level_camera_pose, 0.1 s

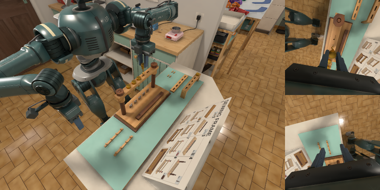R -265 470 292, 0 100 0, -78 0 63, 48. L -3 426 607, 0 100 0, 77 -1 -63, 23. Base. Camera 712, -1 74 68, 100 2 0
R434617323500600500422500563048 L499606402500600500577499437023 B500500500

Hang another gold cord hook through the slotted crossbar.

L499607402500600500577499437000
